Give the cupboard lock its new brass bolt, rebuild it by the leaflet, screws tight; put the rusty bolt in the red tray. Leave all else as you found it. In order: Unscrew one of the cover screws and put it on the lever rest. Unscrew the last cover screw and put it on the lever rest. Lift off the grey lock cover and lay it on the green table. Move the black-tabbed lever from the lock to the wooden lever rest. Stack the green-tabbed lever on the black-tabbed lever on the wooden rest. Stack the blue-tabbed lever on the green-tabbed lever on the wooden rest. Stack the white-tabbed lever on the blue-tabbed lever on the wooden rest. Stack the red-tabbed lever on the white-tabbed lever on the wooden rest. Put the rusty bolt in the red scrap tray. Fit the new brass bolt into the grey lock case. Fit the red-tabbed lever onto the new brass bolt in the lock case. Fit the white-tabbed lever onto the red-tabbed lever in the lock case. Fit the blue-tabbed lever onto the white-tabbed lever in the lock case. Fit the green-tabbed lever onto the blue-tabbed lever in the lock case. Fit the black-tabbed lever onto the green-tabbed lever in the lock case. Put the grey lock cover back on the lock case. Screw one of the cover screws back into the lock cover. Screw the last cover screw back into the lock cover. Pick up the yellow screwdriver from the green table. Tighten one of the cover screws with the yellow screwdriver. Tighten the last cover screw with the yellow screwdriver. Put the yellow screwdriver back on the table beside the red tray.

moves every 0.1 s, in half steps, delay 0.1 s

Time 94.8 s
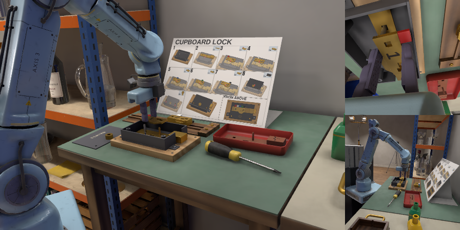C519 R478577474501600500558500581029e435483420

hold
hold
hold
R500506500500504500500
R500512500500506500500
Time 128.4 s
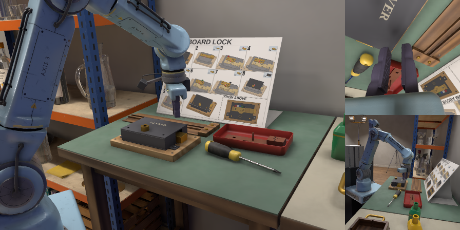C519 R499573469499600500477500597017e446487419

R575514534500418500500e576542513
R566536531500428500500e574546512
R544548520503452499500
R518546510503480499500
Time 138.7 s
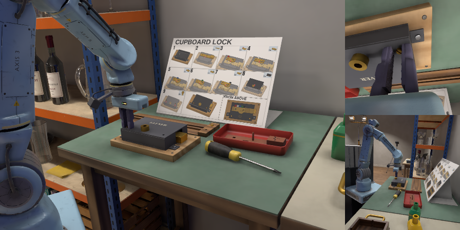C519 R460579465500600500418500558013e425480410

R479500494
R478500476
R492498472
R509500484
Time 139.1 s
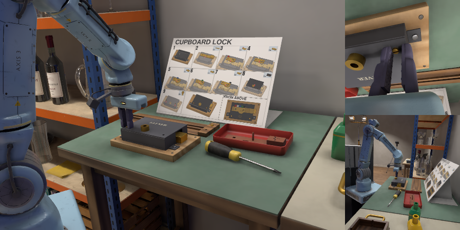C519 R458579464500600500418500558014e423479409

R521500506
R526500525
R515500526
R495500515
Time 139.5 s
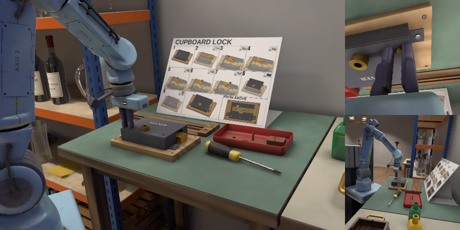C519 R460579465499600500418499558013e425480410

R479500494
R478500476
R491500474
R509500484
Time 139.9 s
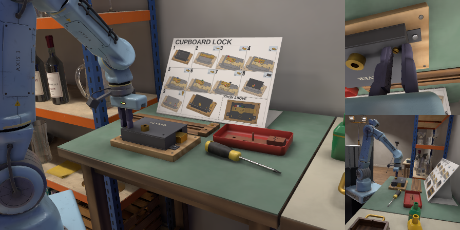C519 R459579465500600500418500558014e423479409

R522500505
R526500525
R516500528
R495500515
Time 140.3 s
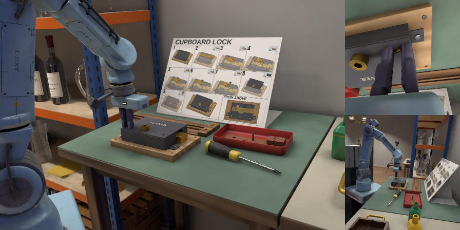C519 R460579464499600500418499558013e425480410

R481500494
R479500479
R483500482
hold
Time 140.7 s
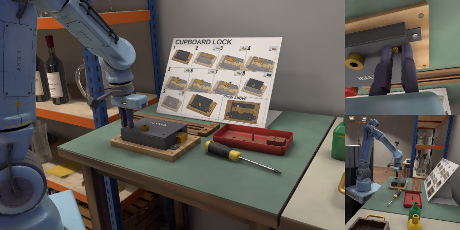C519 R459579464500600500418500558014e424479409

hold
hold
R506500495
R515500492
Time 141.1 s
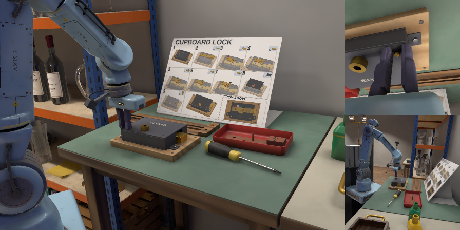C519 R458579463501600500418500558014e423479409

R522500505
R523500522
R514500523
R497500518
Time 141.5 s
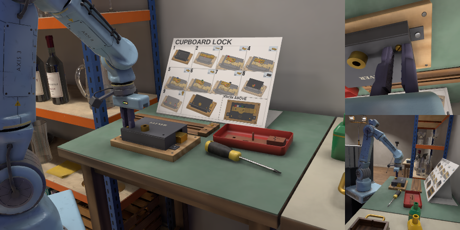C519 R461579465499600500418500558013e425480410

R480500496
R479500481
R492500485
R507500498
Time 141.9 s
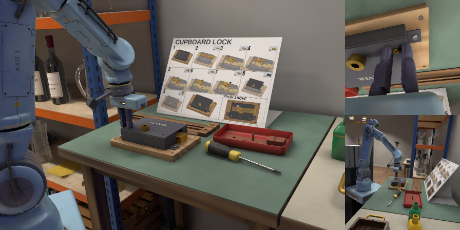C519 R458579464500600500418500558014e424479410

R510500503
hold
hold
hold
R500492500
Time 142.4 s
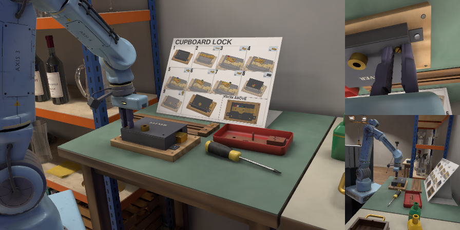C519 R460579464500600500418500558013e424479410

R506484502500500500504
R527476508
R553474518
R584482528
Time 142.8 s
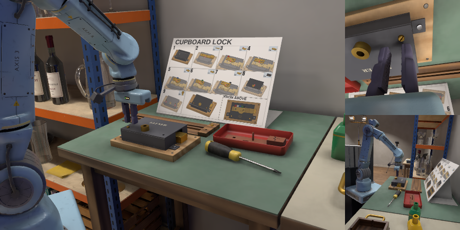C519 R462576465500600500418500558017e424479409

R603494534
R615502535
R613502535
R610502536
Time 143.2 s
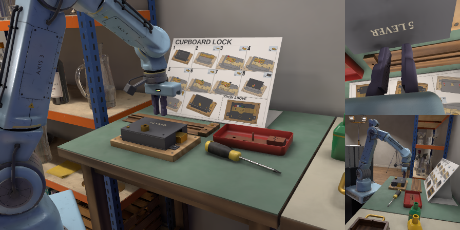C519 R486573473500600500418500558017e439484416

R610502536500502500500e585544530
R614502537
R609506534
R593526531
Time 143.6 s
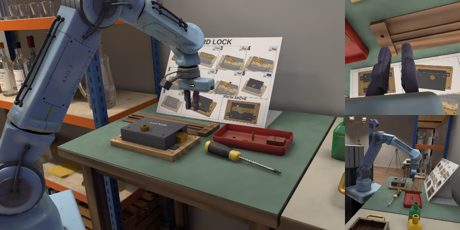C519 R507573480499600500419500558017e458493423

R568546523
R536548513
R511538504
R500522500
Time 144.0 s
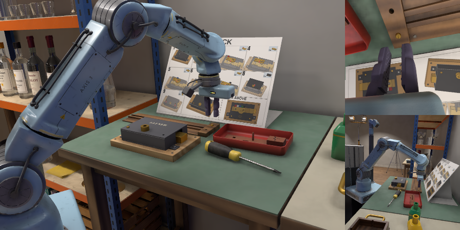C519 R523582485499600500419500558017e470504430

hold
hold
hold
hold
R499510502
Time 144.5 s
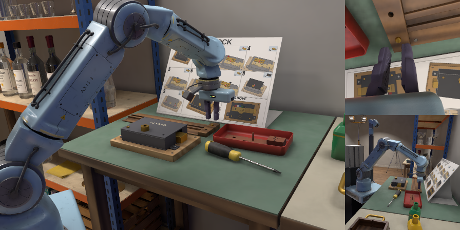C519 R523584485500600500419500558017e471505430

R501520503
R502528501
R500526500
R503518499
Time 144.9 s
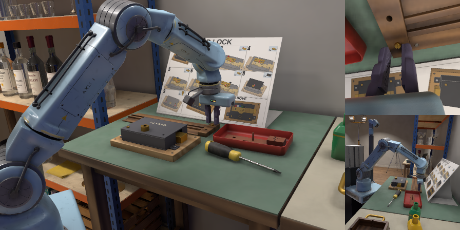C519 R523588485500600500419500558017e472506431

R505508497
hold
hold
R503502499500500500484
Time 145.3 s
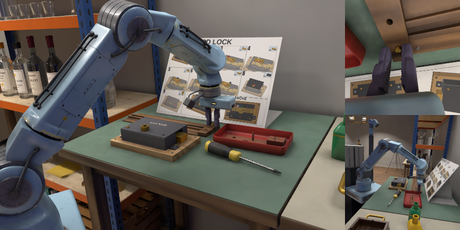C519 R523590485500600500419500558016e472507431

hold
hold
hold
hold
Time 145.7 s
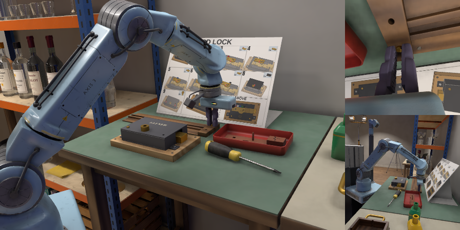C519 R524590485500600500419500558008e473507431

hold
hold
hold
R500484500
R500462500
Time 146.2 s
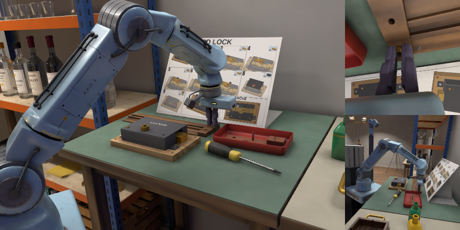C519 R524589485500600500419500558008e473507431

R499440497
R492434491
R470442470
R448454446
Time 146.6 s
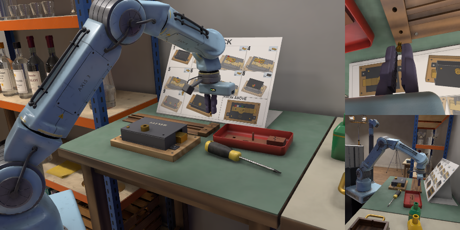C519 R523579484500600500419500558008e469503429

R427472425
R418490414
R414500411
R414500411
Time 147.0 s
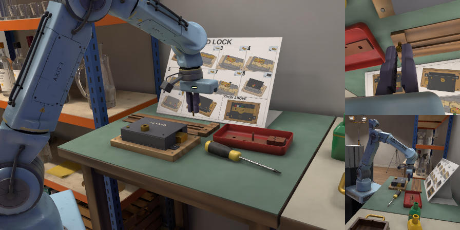C519 R506572467500600500419500558008e454490417

R420500415
R425500423
R443504441
R465504464
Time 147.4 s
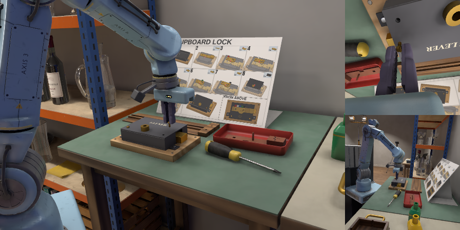C519 R489573449500600500419500558008e435481407

R486504483
hold
hold
hold
hold
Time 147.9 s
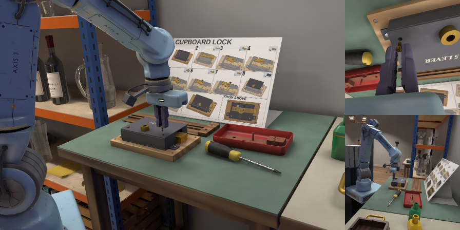C519 R486573446500600500419500558008e430480405

R500506500
R501510503
R501512503
R501510503
R500510500
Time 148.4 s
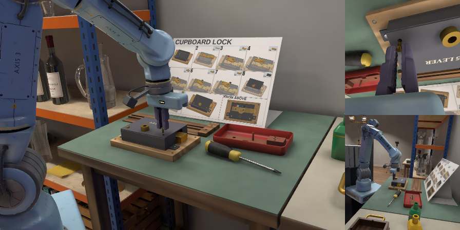C519 R486575446500600500419500558008e431480405

R500508500
R500506500
R498504499
R498504499
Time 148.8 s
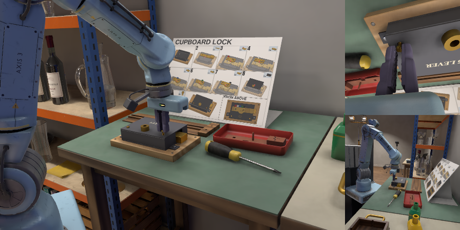C519 R486577446500600500419500558008e432480406

R500504500
R500508500
R500508500
hold
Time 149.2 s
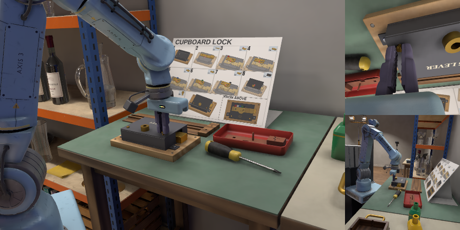C519 R486578446500600500419500558008e433481406

R500502500
hold
hold
R500502500500500500510
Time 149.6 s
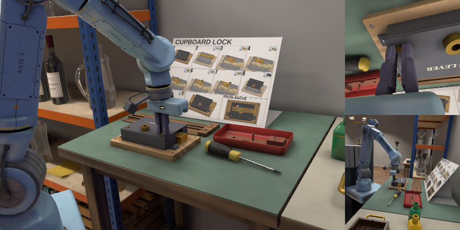C519 R486578446500600500419500558008e433481406

R498502499501500498505
R493504496
R490502493
R497500491
